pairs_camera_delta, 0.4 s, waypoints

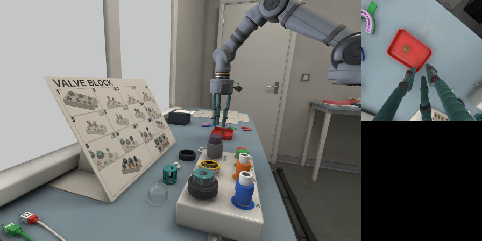R 175 12 828, -3 98 22, 85 14 -51, 32. Camera 269, 3 -97 -22

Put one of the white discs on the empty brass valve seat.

position x=-84 y=+38 z=-135 rotation rx=-0.2 ry=+0.0 rz=-0.1
